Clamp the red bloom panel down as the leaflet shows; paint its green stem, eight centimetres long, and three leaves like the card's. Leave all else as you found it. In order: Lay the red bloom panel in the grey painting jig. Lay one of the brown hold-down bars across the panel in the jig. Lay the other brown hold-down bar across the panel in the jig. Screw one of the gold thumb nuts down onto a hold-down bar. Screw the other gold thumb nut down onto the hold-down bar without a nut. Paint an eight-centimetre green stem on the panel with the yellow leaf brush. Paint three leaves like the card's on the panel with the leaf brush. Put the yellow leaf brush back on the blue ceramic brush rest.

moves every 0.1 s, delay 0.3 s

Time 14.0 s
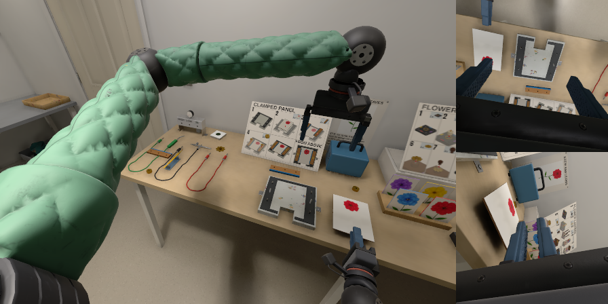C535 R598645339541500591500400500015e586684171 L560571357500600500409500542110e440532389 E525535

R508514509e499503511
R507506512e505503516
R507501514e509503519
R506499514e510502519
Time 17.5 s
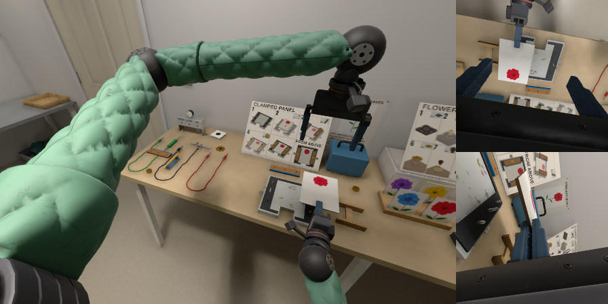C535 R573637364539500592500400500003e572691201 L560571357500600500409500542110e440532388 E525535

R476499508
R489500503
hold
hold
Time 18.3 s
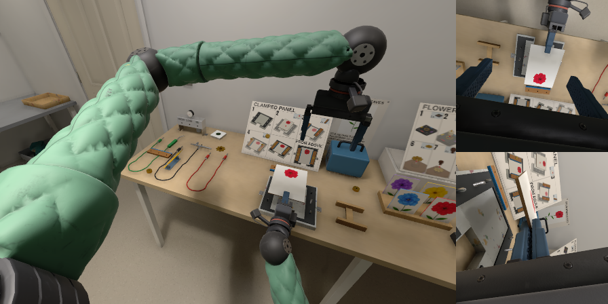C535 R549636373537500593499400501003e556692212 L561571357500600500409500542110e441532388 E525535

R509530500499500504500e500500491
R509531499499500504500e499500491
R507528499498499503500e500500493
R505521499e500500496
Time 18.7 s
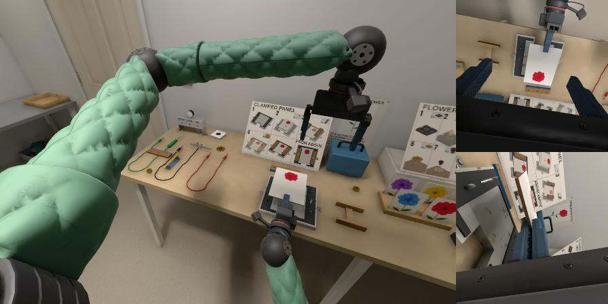C535 R551642373537502593502400502003e556692210 L560571357500600500409500542110e440532388 E525535

R503514500500500501500e500500499
R501510500
R501507499
R501504500500502500500
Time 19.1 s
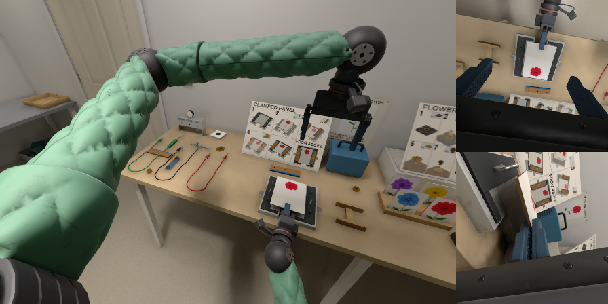C535 R554654373536506593506400504003e555693205 L560571357500600500409500542110e440532388 E525535

R502501501
R502499502500502501500
R503499503500502501500
R503500504
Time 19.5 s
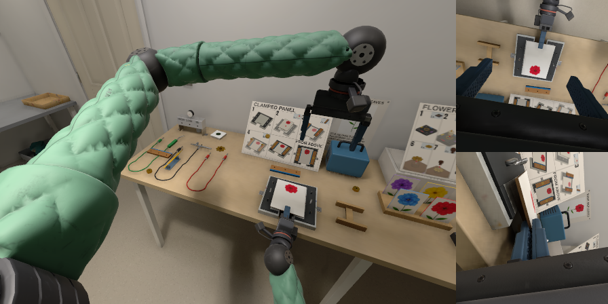C535 R554658374537506593507400503003e554693204 L560571357500600500409500542110e440532388 E525535

R504501504
R504502504501501500500
R503503504502501499500
R502503504502500499500
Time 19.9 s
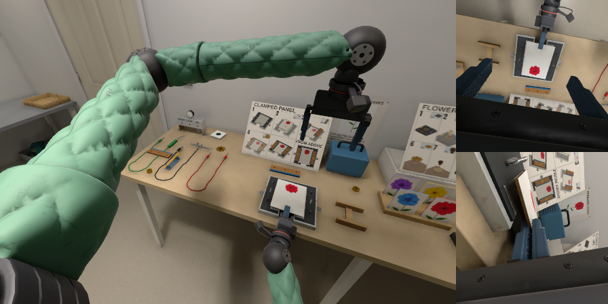C535 R555659375539506592507400503003e552693205 L561571357500600500409500542110e441532389 E525535

R503503503502500500500
R504502502501499500500
R505500501500498500500
R505500501499498500500
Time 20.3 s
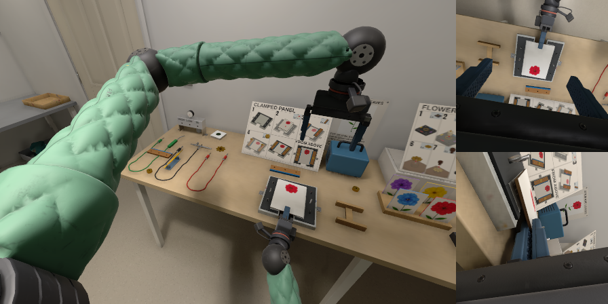C535 R555660375540503592506400501003e551693205 L561571358500600500409500542110e441532389 E525535

R505500501499498499500
R504501501499499498500
R503501502499500498500
R502501501499500498500
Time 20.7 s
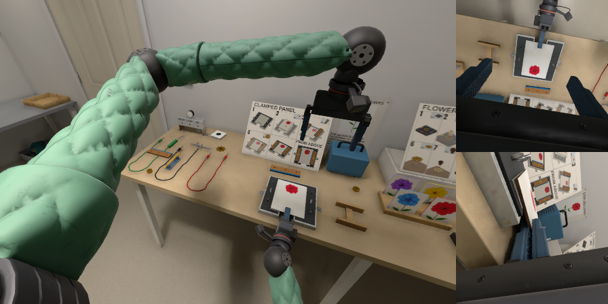C535 R555661374538501592505400499003e553693203 L561571357500600500409500542110e441532388 E525535

R501501501499500498500
R500501501
R500501500
hold
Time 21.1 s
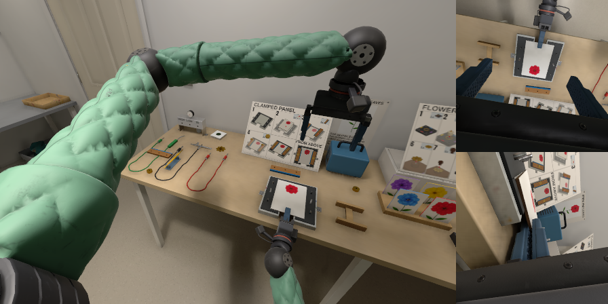C535 R555661374537500593502400500003e554693203 L561571357500600500409500542110e441532389 E525535

hold
R500499500
hold
R500498499500500500500
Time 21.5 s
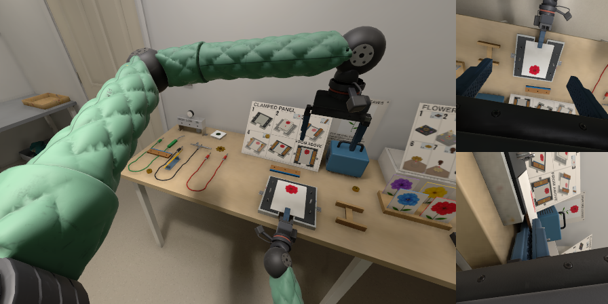C535 R555661374538500593500400500003e554693203 L561571357500600500409500542110e440532388 E525535

hold
hold
hold
R501499498500500500510
R500499498500499500509
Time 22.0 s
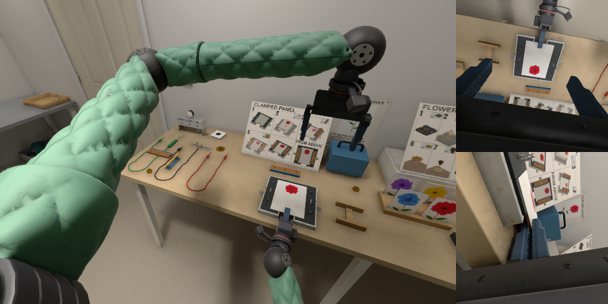C535 R555661374538500593500400500003e554693203 L560571357500600500409500542110e440532388 E525535

hold
hold
hold
hold
hold
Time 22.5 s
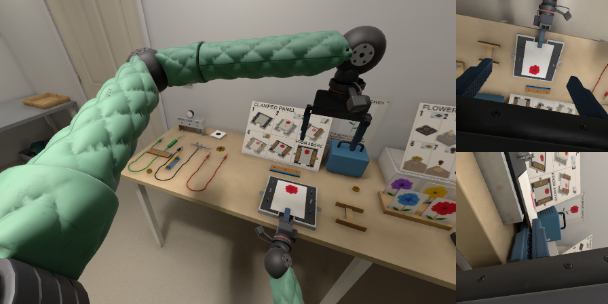C535 R555661374537500593500400500003e555693202 L560571357500600500409500542110e440532388 E525535

hold
L495501505500502500460
R500498497 L488505514500504500460
R498498494 L476510527500507500460
R496498490 L467514536500510500471
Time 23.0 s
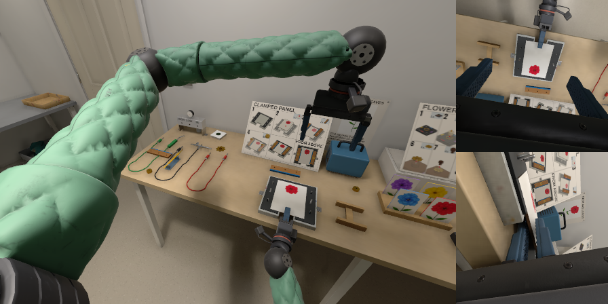C535 R555661374537501593500400500012e555693202 L560571357500600500409500542110e440532388 E525535

R494499485 L461516542500511500500e455518498
R492498479 L458518544501512500500e454519496
R491497475 L456518544501513500500e454520494
R491498475 L456518543501513500500e455519492
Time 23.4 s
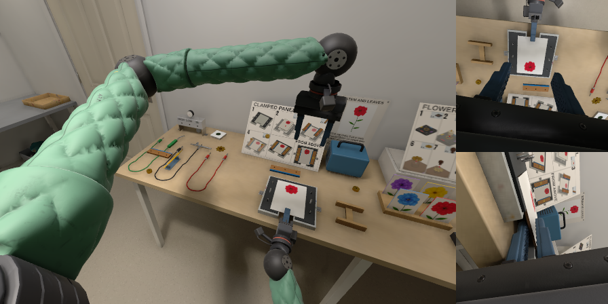C535 R554661372537501593500400501012e554693200 L553575366500600500413500549059e428537388 E525535

R494498479 L455519542500512500500e457516490
R496499485 L453520542500512501500e459517489
R498498493 L454519540501512501500e462514488
L453519541501512500500e461514486
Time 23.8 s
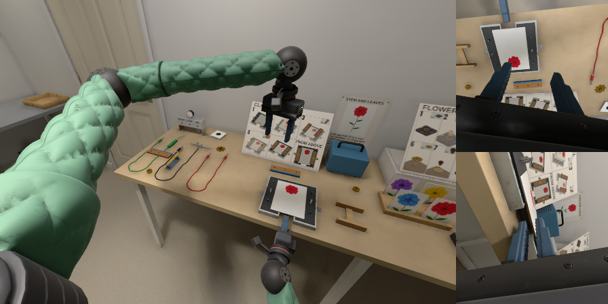C535 R551660363537501593500400501012e552692191 L533584387501600500425500566058e409544386 E525535

L452518540500513500500e465513486
L451519539500513500500e468514486
L452519537501512500500e471510486
L451519538501512500500
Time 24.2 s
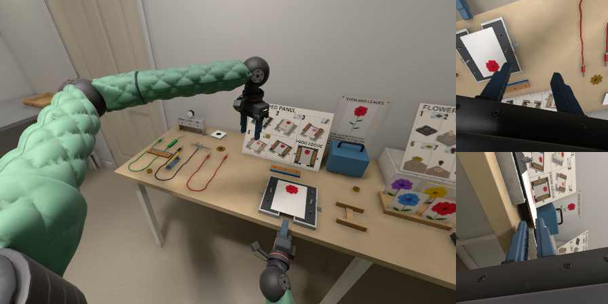C535 R550660359537501593500400501012e552692188 L513592405500600500438500579058e391549380 E525535

L452518537501512500500
L450519537501513500500
L451519535501513501500e481507489
L449520536500512501500e483505489
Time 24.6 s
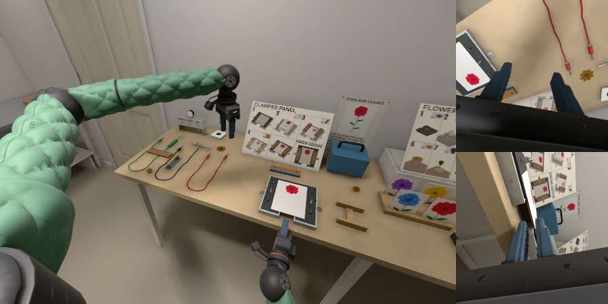C535 R550660359537501593500400501012e552692188 L493601422501600500454501589058e377554373 E525535

L451518535500512500500e487506491
L450519534501512500500e486508490
L449519533501512500500e489507492
L449519533501512500500e492506494
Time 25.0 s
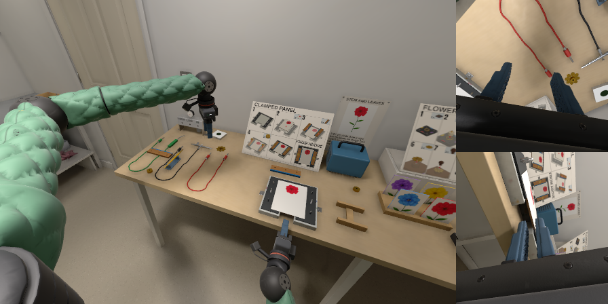C535 R550660359537501593500400501012e552692188 L474610436500600500470500595058e367557367 E525535

L448518534501513501500
L448518533501513501500
L448519532501512500500
L448519530501512500500
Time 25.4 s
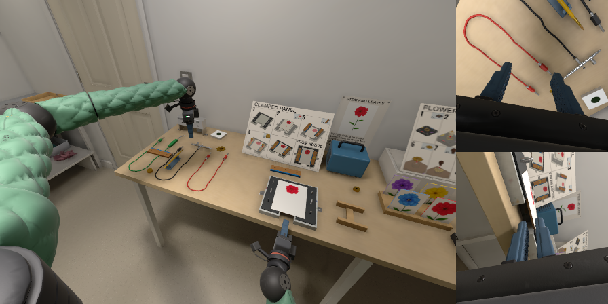C535 R550660359537501593500400501012e553692188 L449620454501600499489501599058e361560363 E525535

L446518530501512500500e504507503
L446519529501512500500e507504506
L446519527501512500500
L445518526501513501500
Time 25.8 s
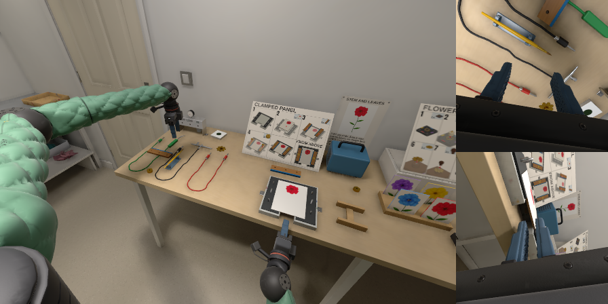C535 R550660359537501593500400501012e553692188 L429628466501600500506500600058e359563361 E525535

L447517523501512501500
L451517520501511500500
L462512514501508500500
L476506508501505501500
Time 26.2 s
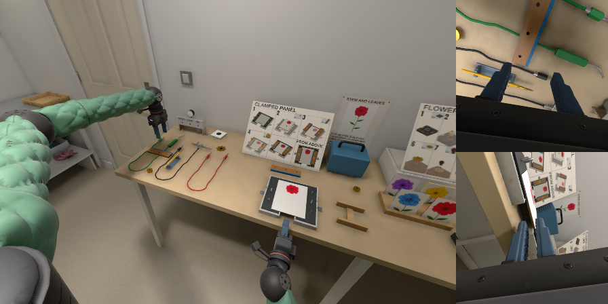C535 R550660359537501593500400500012e553692188 L402637480501600499526500596058e360565362 E525535

L490501503501503501500
L498499500
Le509500506
hold
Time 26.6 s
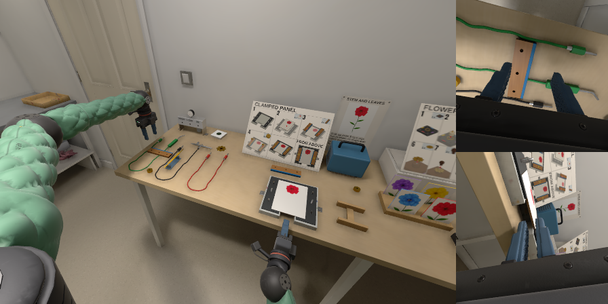C536 R551660359537501593500400501012e553692187 L385644487501600500538500592058e363568363 E525535

hold
L502503496
L504510494
L507520490500499500500
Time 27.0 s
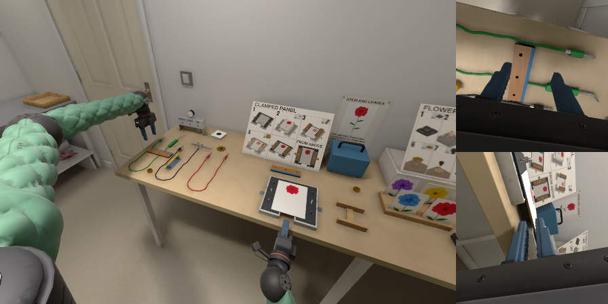C536 R550660359537501593500400500012e553692187 L385644487500600500539500592058e363568363 E525535

L508528487
L507530487500499500500
L506527490500499500500
L504522493
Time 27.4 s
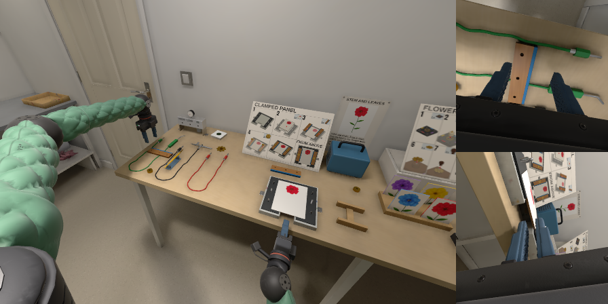C536 R550660359537501593500400501012e553692187 L386648486500600500539500592058e362569363 E525535

L502517496
L501511498
L501506498
L501501499
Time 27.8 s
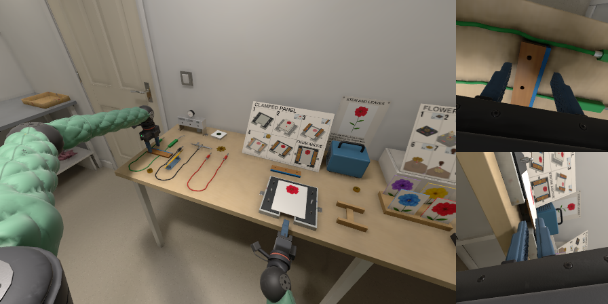C536 R550660359537501593500400501012e553692187 L388662482500600500538500593058e362574362 E525535

Le509501506
L501498499
L500498498500500500472
L500498498
